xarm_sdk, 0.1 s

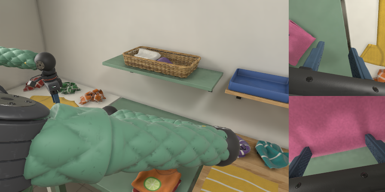R 595 -20 826, 0 0 -100, 60 -80 0, 105. L 554 271 1033, 5 -6 -100, 43 90 -3, 48. Base. Camera -31 -546 1558, 77 43 -46, 50 -87 3
right.set_servo_cartesian([594.9, -19.5, 826.1, -179.9, -0.1, 36.6])
right.set_gripper_position(814)
left.set_servo_cartesian([554.2, 271.4, 1032.6, -178.4, 4.1, 154.7])
left.set_gripper_position(373)
base.move(0.0, 0.0, 0.0)

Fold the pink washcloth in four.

right.set_servo_cartesian([594.0, -20.2, 837.6, -179.9, 0.0, 36.6])
left.set_servo_cartesian([554.4, 271.7, 1032.4, -178.4, 4.1, 154.7])
base.move(0.0, -0.1, 0.0)
